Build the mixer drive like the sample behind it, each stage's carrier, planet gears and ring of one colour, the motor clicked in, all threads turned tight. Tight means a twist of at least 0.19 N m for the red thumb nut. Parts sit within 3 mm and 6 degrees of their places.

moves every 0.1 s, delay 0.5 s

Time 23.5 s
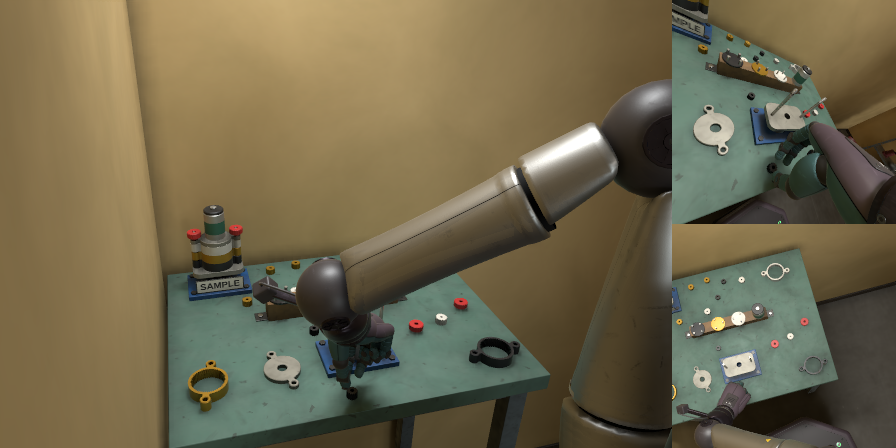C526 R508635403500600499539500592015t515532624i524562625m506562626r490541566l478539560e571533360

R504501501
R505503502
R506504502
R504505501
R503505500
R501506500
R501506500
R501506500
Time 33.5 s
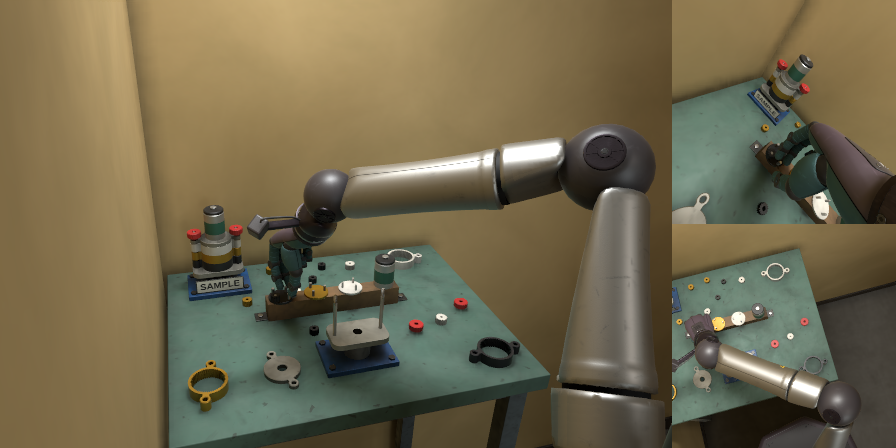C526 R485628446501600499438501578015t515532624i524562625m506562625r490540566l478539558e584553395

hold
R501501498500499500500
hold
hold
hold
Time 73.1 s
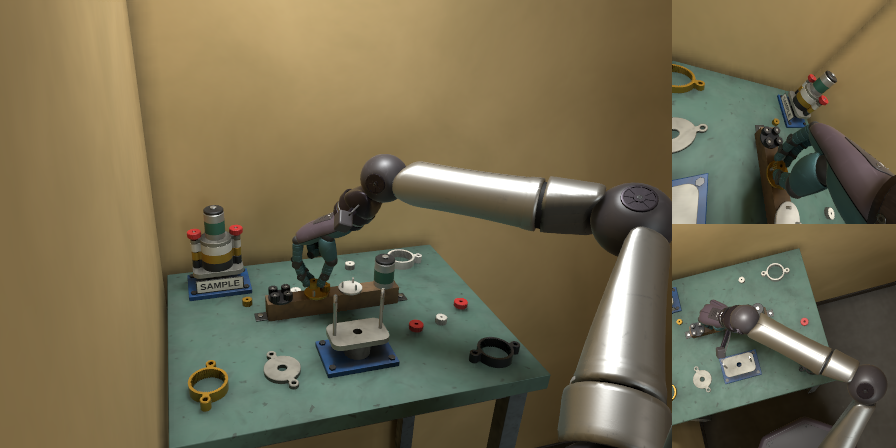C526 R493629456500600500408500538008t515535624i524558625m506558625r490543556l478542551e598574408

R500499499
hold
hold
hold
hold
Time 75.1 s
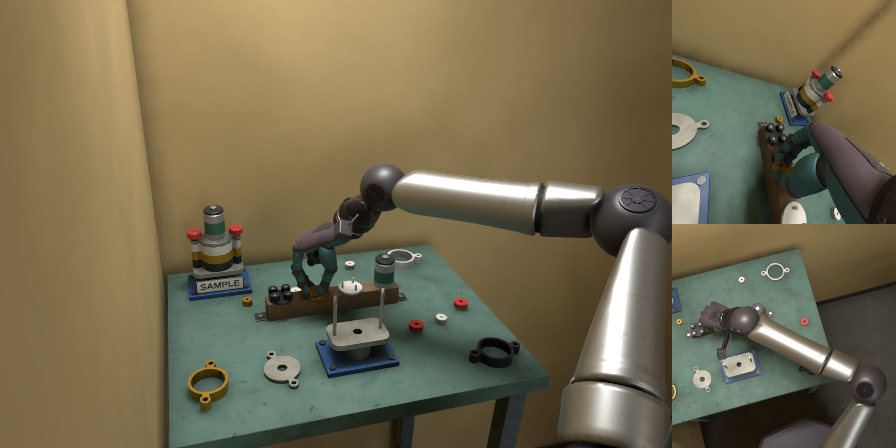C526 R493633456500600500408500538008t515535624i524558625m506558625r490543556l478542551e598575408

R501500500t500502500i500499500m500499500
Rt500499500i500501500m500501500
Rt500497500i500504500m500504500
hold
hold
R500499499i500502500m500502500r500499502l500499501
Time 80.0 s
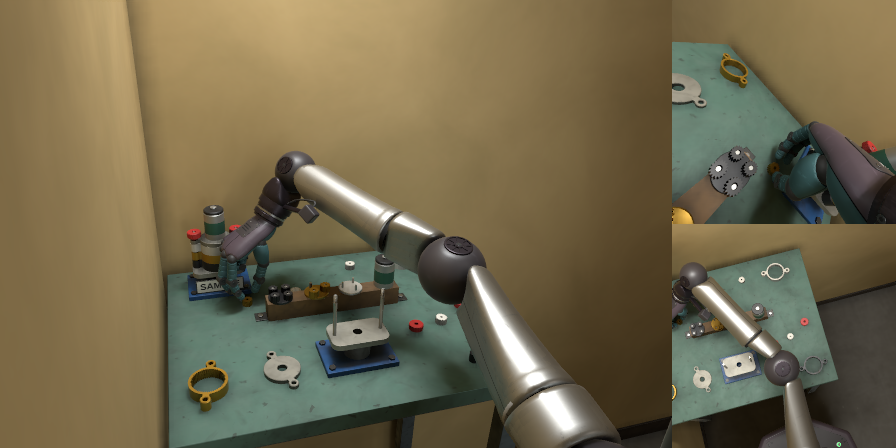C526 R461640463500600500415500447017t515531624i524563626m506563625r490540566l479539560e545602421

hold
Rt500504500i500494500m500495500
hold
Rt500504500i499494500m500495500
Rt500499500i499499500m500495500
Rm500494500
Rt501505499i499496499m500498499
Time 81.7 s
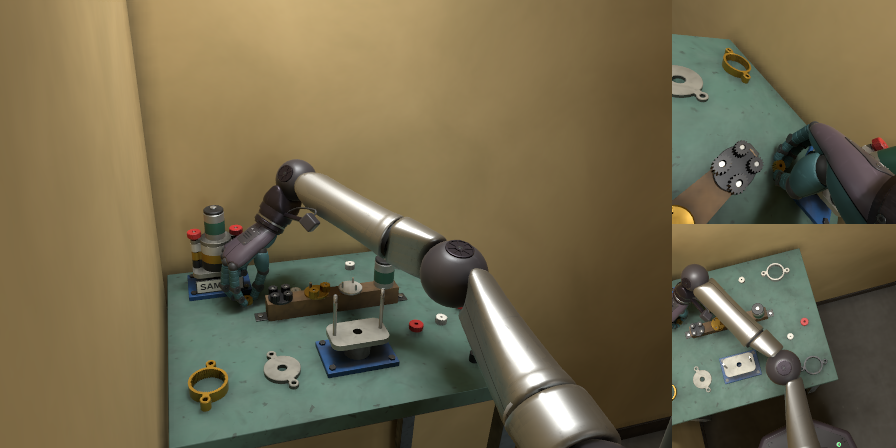C526 R462641463500600500416500446008t514534624i525558626m506558625r490540562l479539556e547601421

R534510498500503500500t502511497
R517509498r499501499l500501499
Rm500496498l500501499
hold
Ri498492497r500501499l500501499
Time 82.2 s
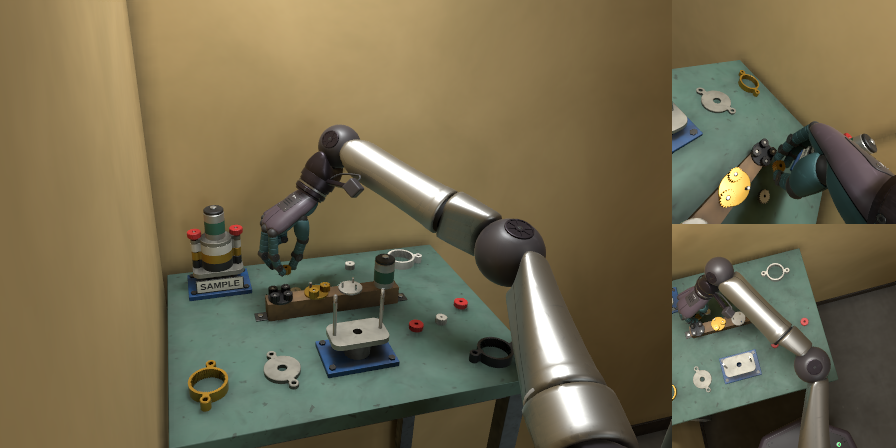C526 R485626463500600500412500453008t514534624i524558626m506557625r490540558l479540553e574594422

hold
hold
hold
hold
hold
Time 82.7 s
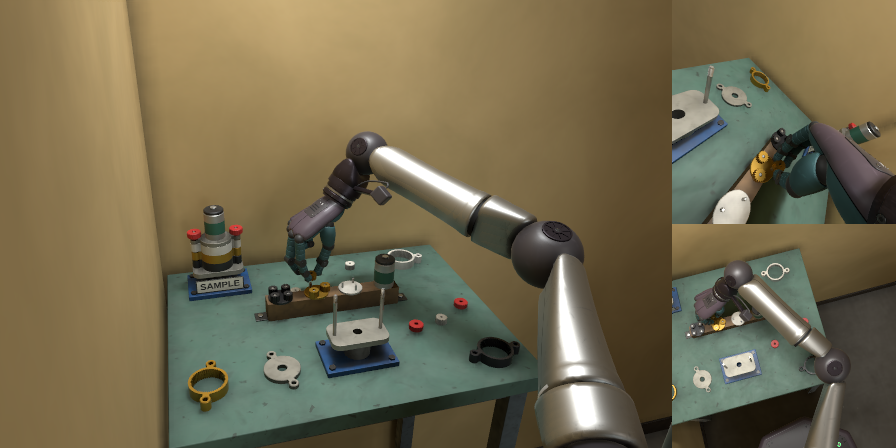C526 R491628463500600500411500454008t514535624i525558626m506557625r490542557l478541551e579595422

R500500500
R498502500
R498504500t503511497m500497499r500501500
R499505499
R500505499
R501505499
R500506499
R500506499i498491497
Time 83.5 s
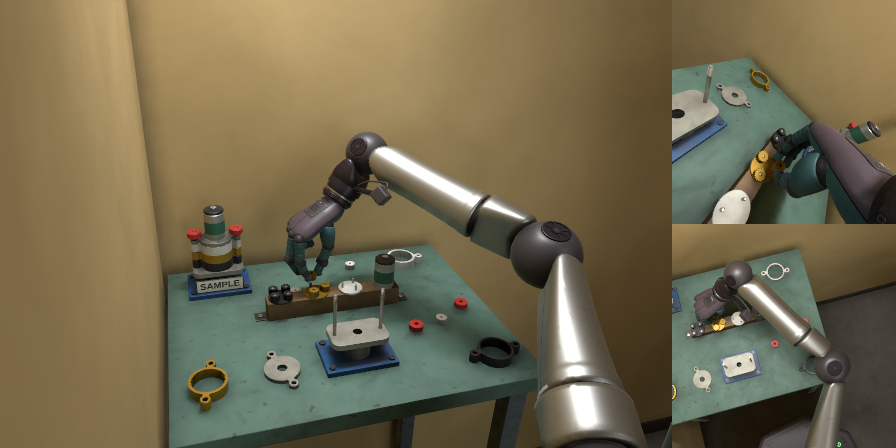C526 R491629463500600500411500454008t514535624i525558626m506557625r490542556l478542551e578595422

R500506499
R501505499
R501504499
hold
hold
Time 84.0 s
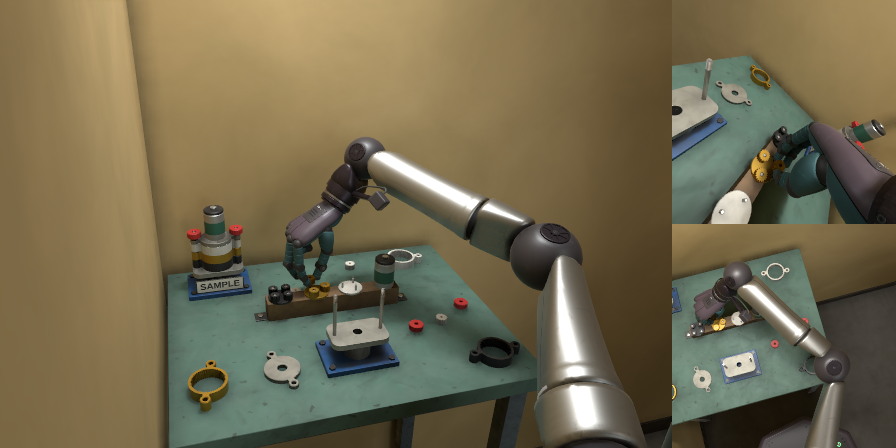C526 R491631463500600500411500455008t515535624i525558626m506557625r490543556l478542551e579596422

R500500499
Rt504512496i497491497
hold
Rt503509497i498493497m500498499
Rt501503499i500497499m500499500
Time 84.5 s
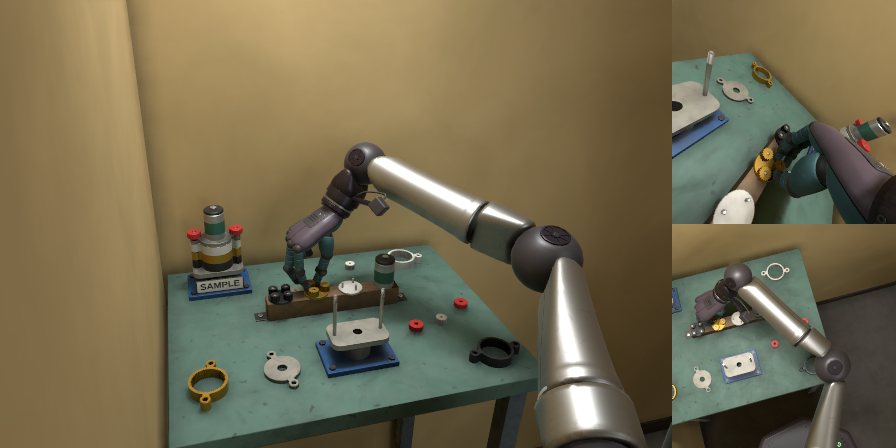C526 R491633463500600500411500454008t515534624i525558626m506557625r490543556l478542551e579597422

Rt499499500i501501500m500501500
R500500499499500500500t500497500i500503500m500504500
Rt500496500i500504500m500505500
hold
R501499499i500503500
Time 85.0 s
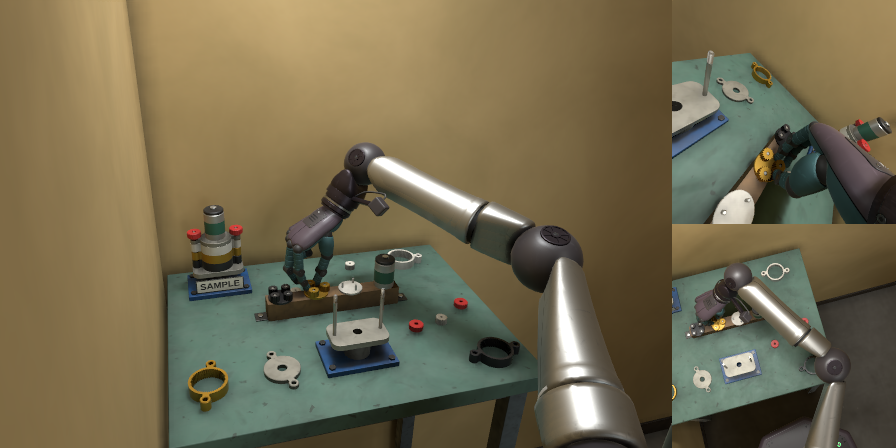C526 R491633463500600500411500454008t515534624i524558626m506557625r490543556l478542551e579597422

hold
Rt500499500
R501495499t500498500i500502500m500501500r500500503l500499501e498502501
R500489499t500499500r500499504l501498505
R499485501501500500500t500501500i499501500m500501500r500496505l500498504
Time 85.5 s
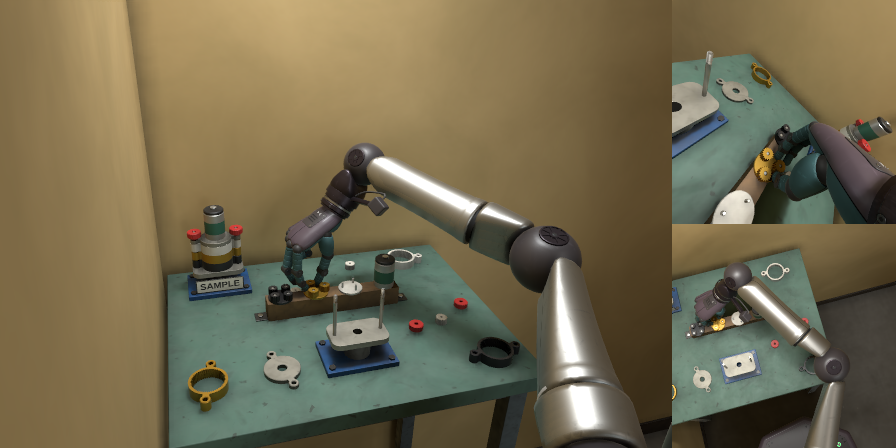C526 R490634463500600499411500454017t515530624i525562626m506562625r490543556l478542551e579597422

R497486503501502500500t500501500m500501500r500498505l501498506
R492496510501506500500r500500504
R485511519500511500500r500501503l501499504
R482522523500513500500r500500502
R484524520500512500500r500500502
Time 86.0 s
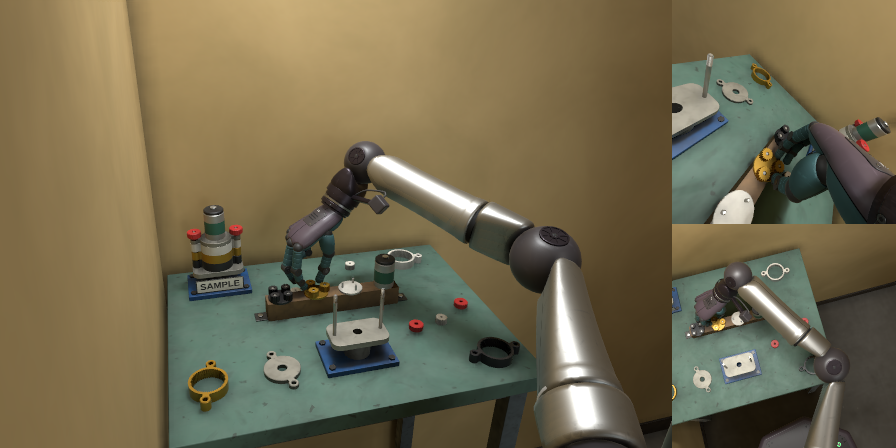C526 R491632463500600499411500454020t515528624i524564626m506563625r490542559l478540553e578597422

R490517513r500499501
R496509506501504500500r500500501
hold
hold
hold
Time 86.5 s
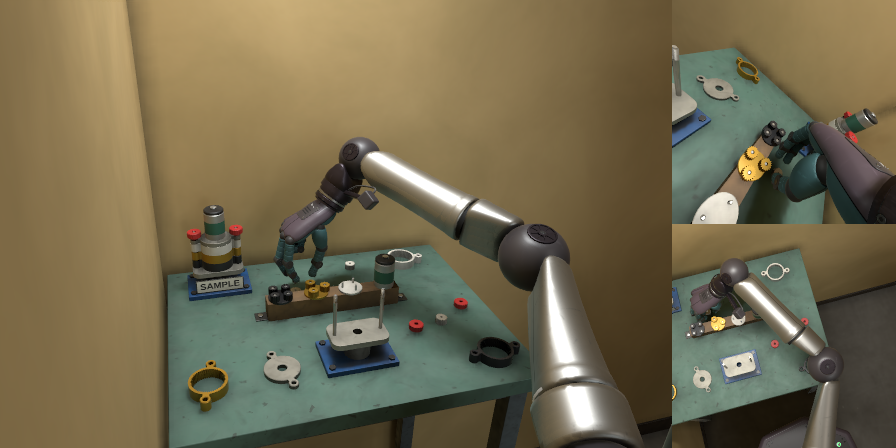C526 R485634469500600500406500465020t515529624i523564626m506564625r490541565l479539559e573598423

hold
hold
hold
R500505499
R500511500
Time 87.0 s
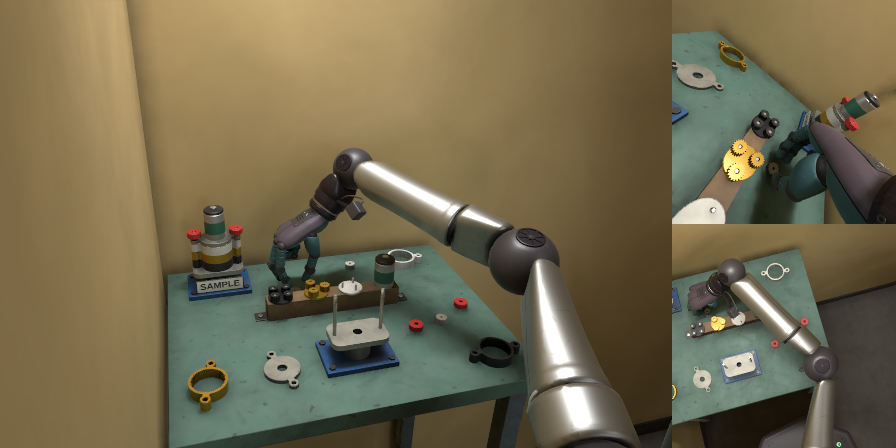C526 R484638472500600500405500470020t515529624i523564626m506564625r490541566l479539559e572599423

R500516500
R500516500e501512502
R500511499
hold
R501501499
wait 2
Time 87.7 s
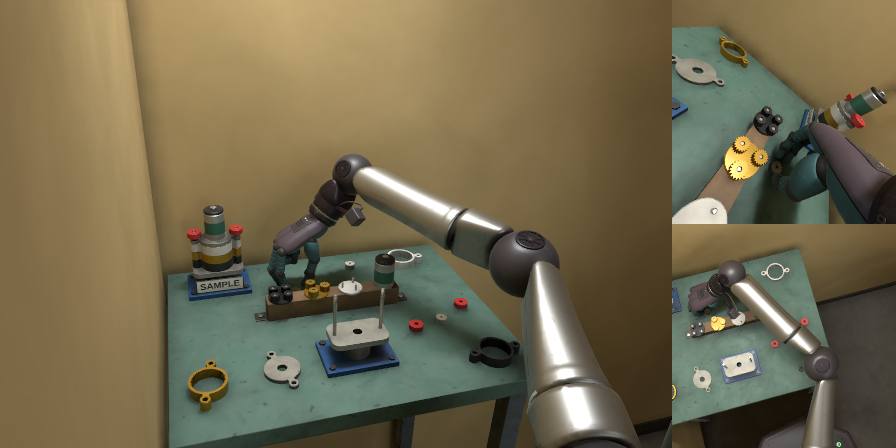C526 R483642472500600500405500470020t515529624i523564626m506564625r490541566l479539559e572601424

Rt500505500i500494500m500495500
hold
Ri500494500m500495500
Rt500499500i500499499m500495500
Rt501504499i500497499m500499499
Rt501510497i499495498m500498498r500500498l500501498
Rt502513496m500498498r500500497l501500497
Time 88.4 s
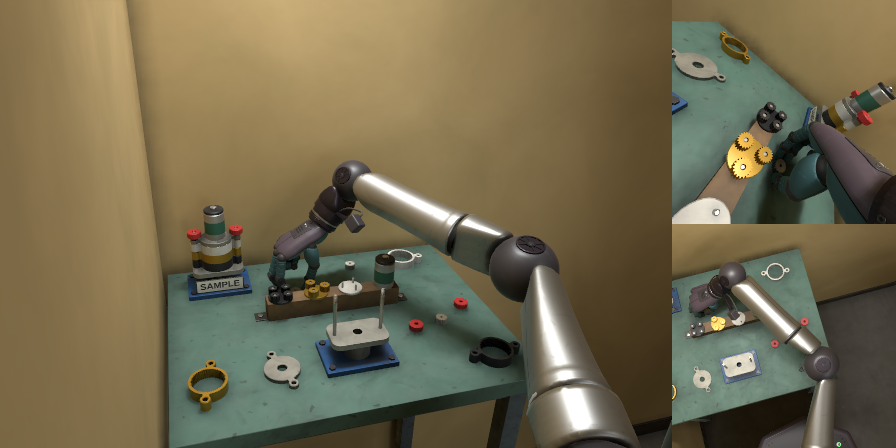C526 R483644472500600500405500470015t515531624i524562626m506562625r490541566l479539559e573602424

Rt501509498
R501495499r500500497l501501497
R501488499i499494498r500500497l501500497
R503475498499502500500
R507458497499505500500t501509498m500496499r500500497l500500498
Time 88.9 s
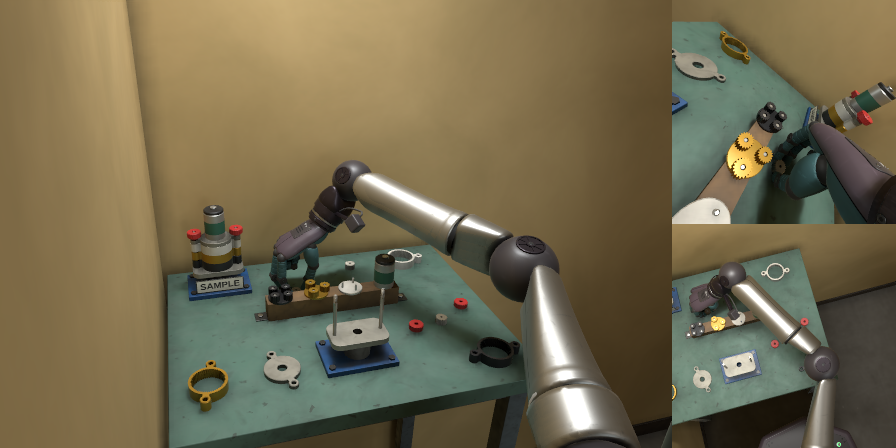C526 R483644472500600500405500470012t515532624i524560626m506560625r490541565l479539558e573602424

R521453492500513500500l500500498
R540460485500524500500t501509497r500501497e561470481
R557476478500534500500l500501498e585469470
R566489473500539501500e592466457
R560499474500536501500t502511497i499494498m499496498r499501498e577468454
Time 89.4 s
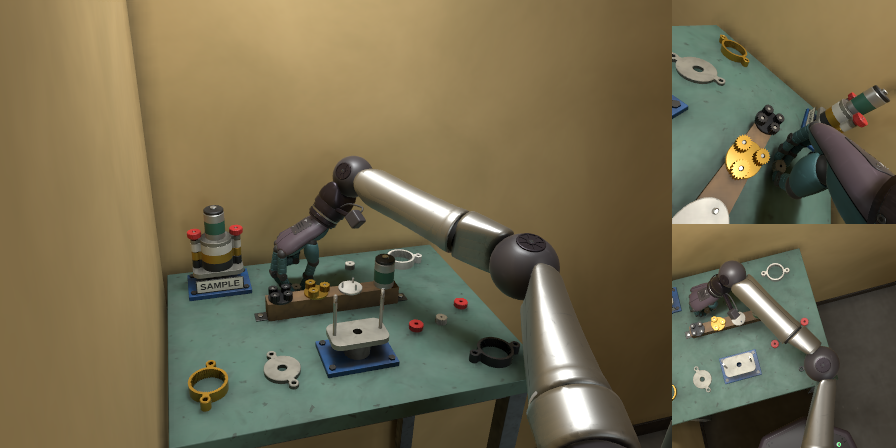C526 R484639472500600500404500471012t515533624i524560625m506560625r491540561l480539554e573598423

R544506479500527500500m499495498l500501499e552476462
R526508487499517500500r499501499
R512506493i498493498r500502499l500501500
Rl500501500
hold
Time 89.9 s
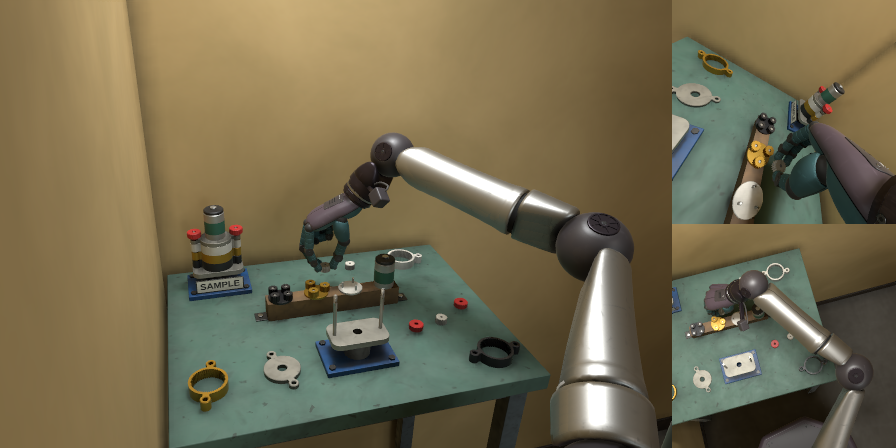C526 R503626466500600500401500511011t515533624i524560625m507560625r491541557l479540552e604584411

hold
hold
hold
hold
hold
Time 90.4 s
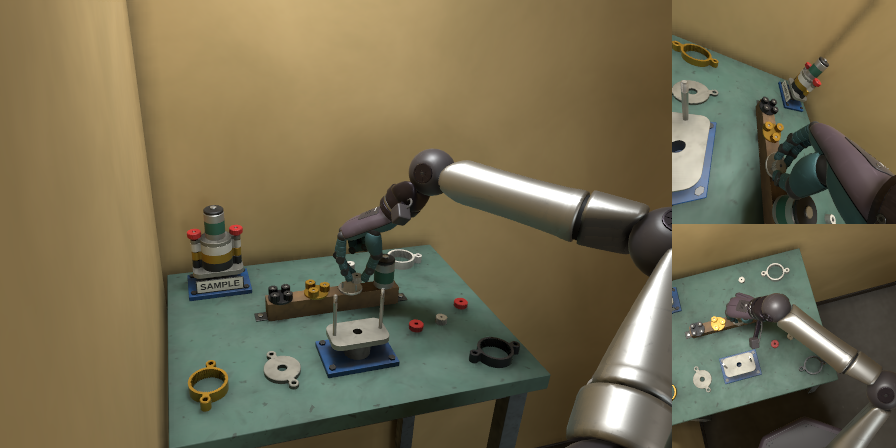C526 R512629462500600499405500531011t515533624i524560626m506559625r490543556l478542551e611581405

hold
hold
Rt500511497m500496498
hold
R499499499
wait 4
R500502500
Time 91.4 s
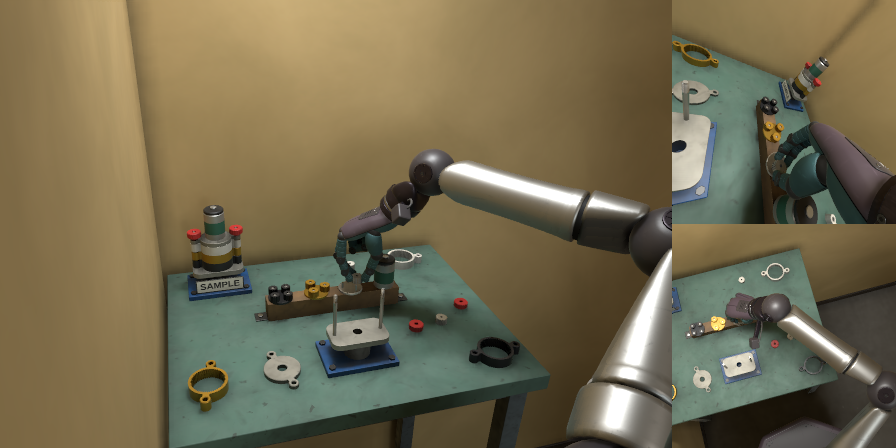C526 R512628462500600499405500530011t514533624i524560626m506559625r490543556l478542551e611581405

R499504500
R499506500501500500500
R500505499
R500505499
R501505499
R500505499
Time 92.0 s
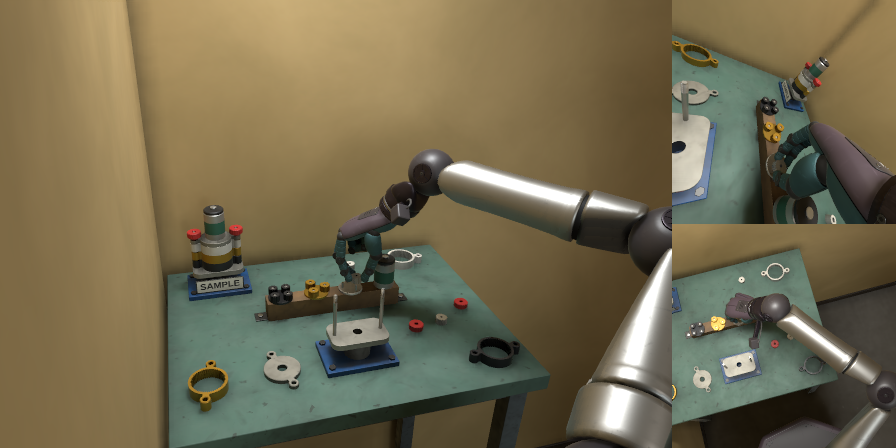C526 R512629462500600499405500530011t514533624i524560626m506559625r490543556l478542551e611581405

R500505499
R500505499
R500505499
hold
hold
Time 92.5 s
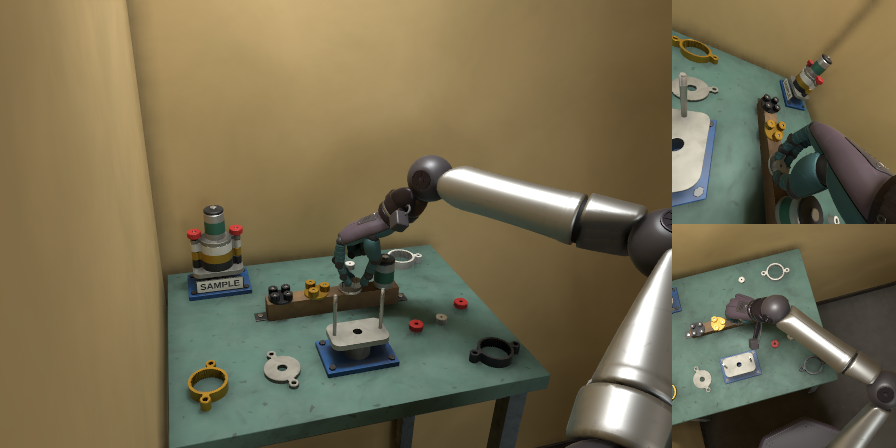C526 R512631462500600500405500530011t514533624i524560626m506559625r490543556l478542551e611582405

hold
Rt501509498i499495499m500497499
Rt500503499i500498499m500499499
Rt500499500i500501500m500501500
Rt500497500i500503500m500503500
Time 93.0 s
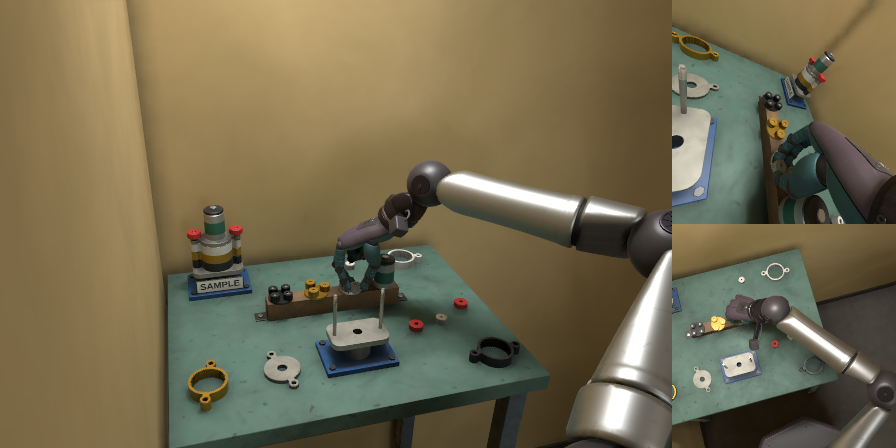C526 R512633462500600500405500530011t514533624i524560626m506559625r490543556l478542551e611582406

Rt500497500i500504500m500503500
hold
Rm500502500r500499502l500499501
Rt501500500r500496504l501497503
Rr500499505l500499504
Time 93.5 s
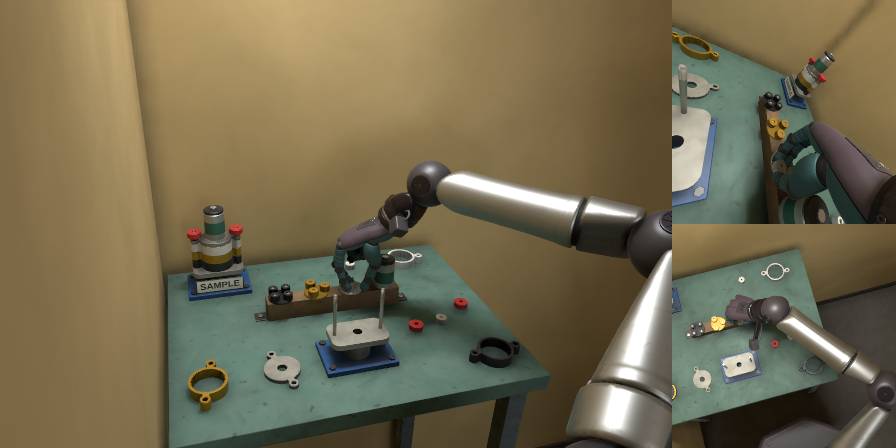C526 R512633462500600500405500530014t514531624i524561626m506561625r490543556l478542551e611582406

Rr500497505l500499503
Rr500500506l500499506
Rm501501500
hold
Rr500500502
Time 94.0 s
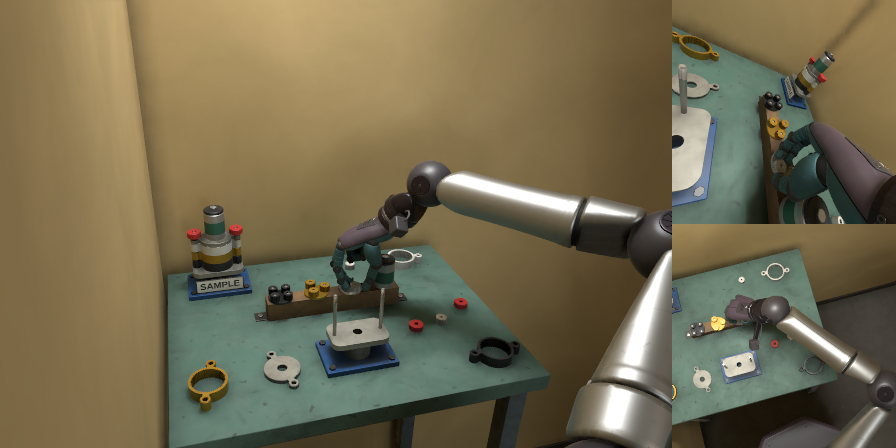C526 R512633462500600500405500530019t514529624i524564626m506563625r490541559l478540553e611582406

hold
R500496499
R500489499
R502475498500502500500
R507457497500504500500e499482490
R520449494500512500500e508471475
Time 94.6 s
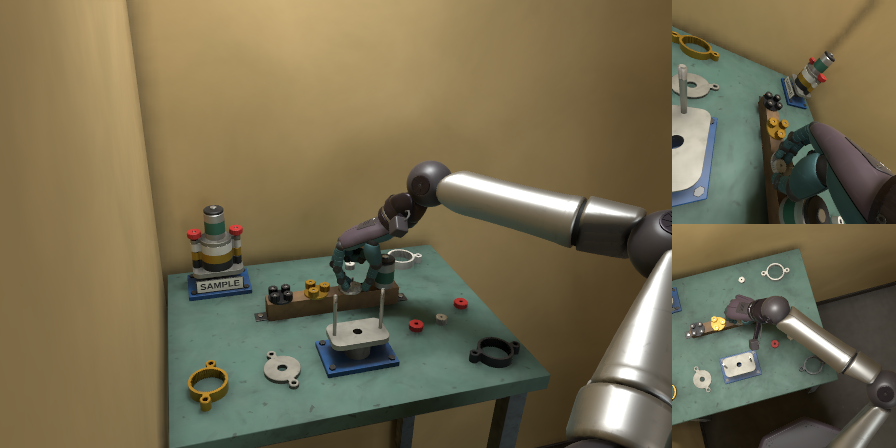C526 R512633462500600500405500530020t515529624i524564626m507564625r490540566l478539559e611582406

R538452489500524500500e519461456
R555468483500535500500
R566487480500543500500
R570509479499545500500
R569531479499545500500e501455424
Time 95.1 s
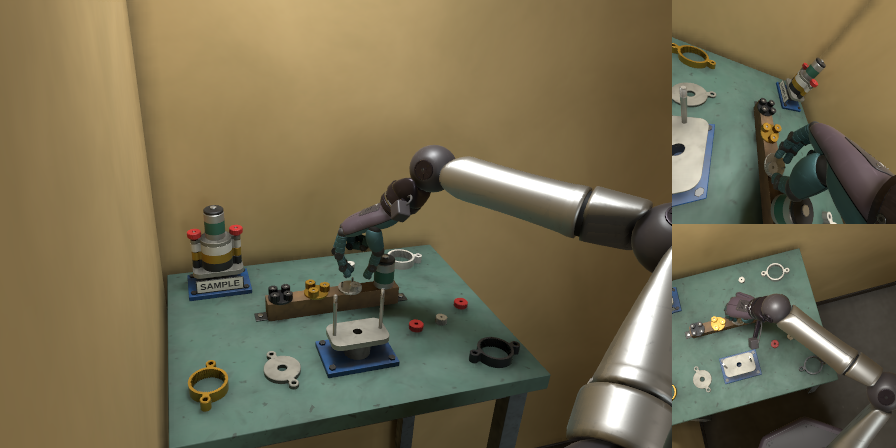C526 R514622461500600500406500535020t515529624i524564626m507564625r490540566l478539559e612576402

R557548482499538500500e490464444
R540557487500526500500e485475470
R522551492500515500500e485485491
R510538496
R503522498
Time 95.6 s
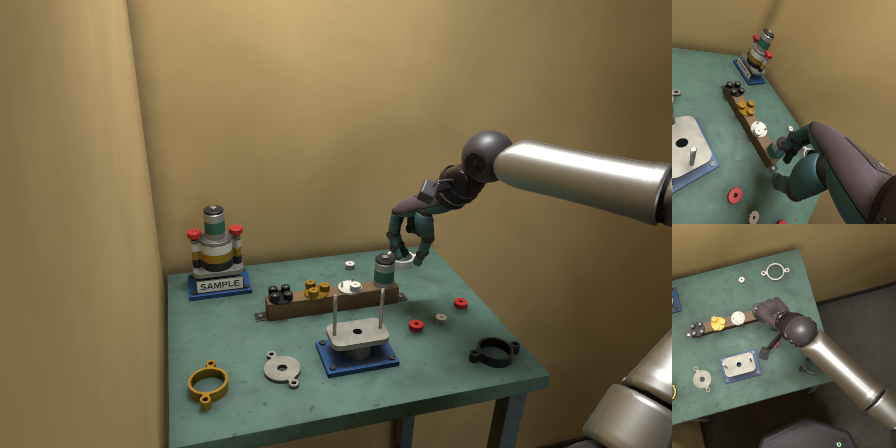C526 R540618455500600500441500581020t515529624i524564626m507564625r490540566l478539559e621556372

R501510499
hold
hold
hold
hold
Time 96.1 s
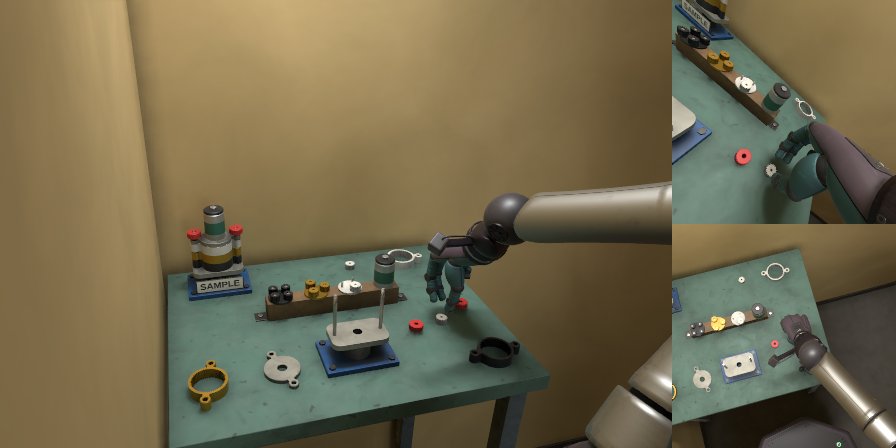C526 R551637452500600500462500593020t515529624i524564626m507564625r490540566l478539559e616549365

hold
hold
R500505500
R500511500
R500515500
R500516500
R500511499
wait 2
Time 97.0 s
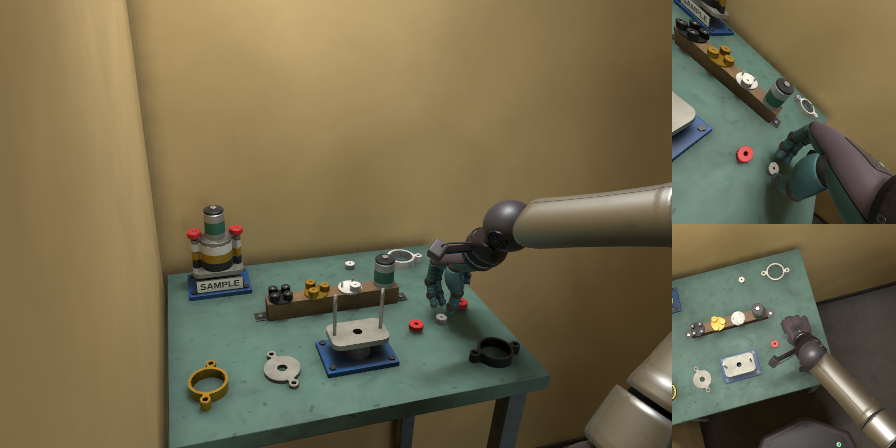C526 R551638452500600500462500593020t515529624i524564626m507564625r490540566l478539559e615549366

hold
hold
Rt500505500i500494500m500496500
hold
Rt500505500i500494500m500496500
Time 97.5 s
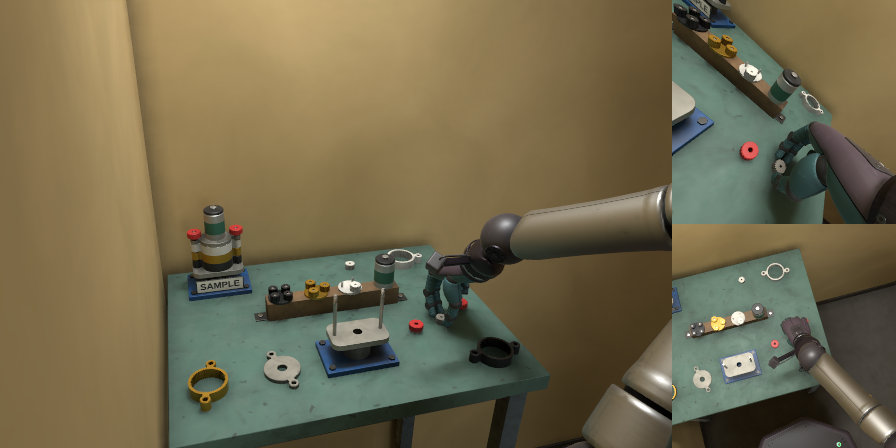C526 R551643452500600500462500593020t515529624i524564626m507564625r490540566l478539559e614549368

Rt500500499i499498499
Rt501505498i499497498r500500499
Rt501510497i499495498m499497498r500500497l501501498
Rt502514496i499494498m499496498l501501497
Rt501512497r500500497
R500495500r500500497l501501498
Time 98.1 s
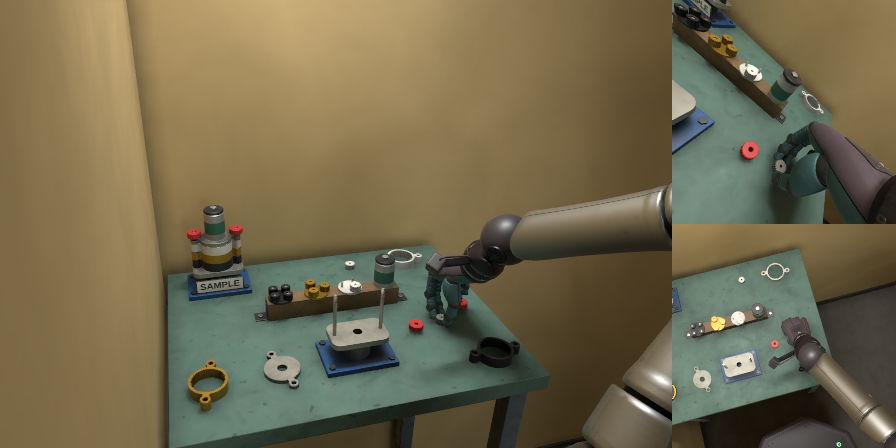C526 R551643452500600500462500593013t515532625i524559626m507561625r490540566l478539559e614549368

R500488500i499493498r500500497l501500498
R497472501r500500497l500500498
R491454502e504498488
R476440506r500500497l500500498e495495495
R455435512e481492509
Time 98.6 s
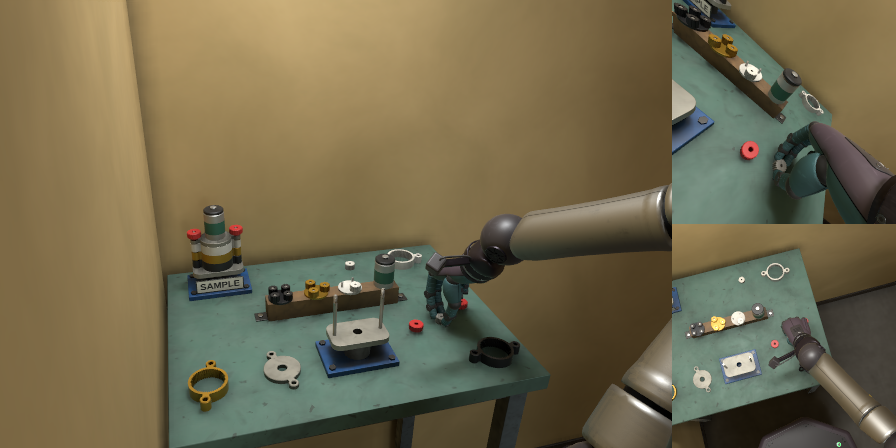C526 R551643452500600500462500593011t515534624i524559625m506561625r490540562l479540556e614549368

R436445517l500501498e467490526
R424463520r500501498l500501498e457493539
R421482520e453498546
R422495520e451505548
R434510517501500500500r499501499l500501499e457509544
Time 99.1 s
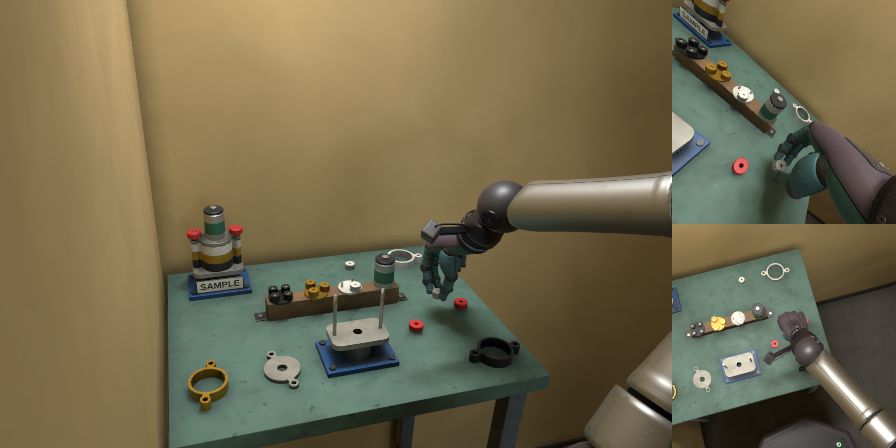C526 R544625454500600500463500593011t515534624i524559625m506561625r490540558l479540553e613548366

R452526512
R472534507
R488532503r500502500
R496522500
hold
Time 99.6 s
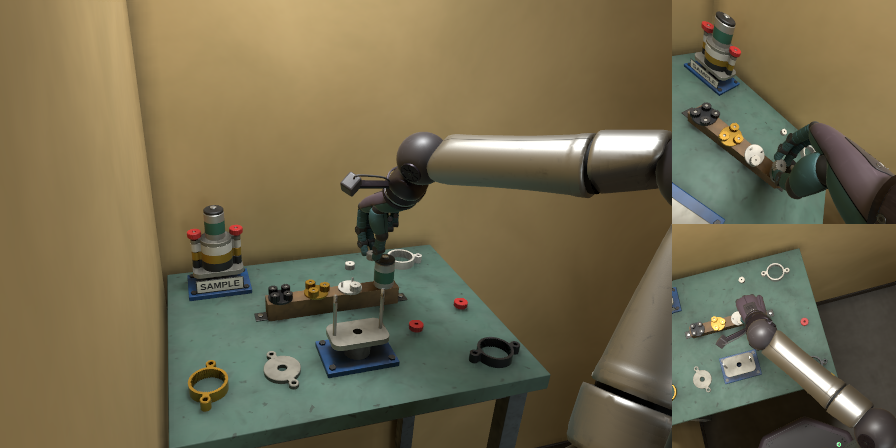C526 R513617462500600499462501593011t515534624i524559625m506561625r490541556l478541551e594548384

hold
hold
R501500499
hold
hold
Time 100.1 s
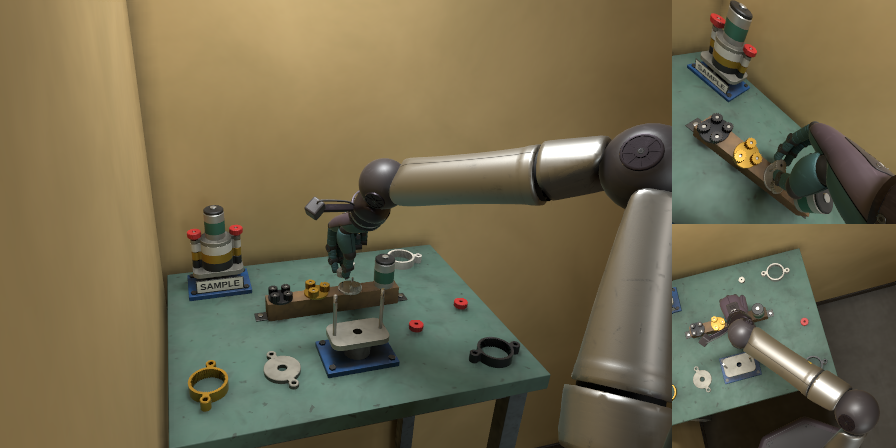C526 R505628464500600500462500593011t515534624i524559625m506561625r490543556l478542551e588550390

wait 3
R500500499
R500503499
R500505499
R501506499
R501505499
R501505499
R500504499
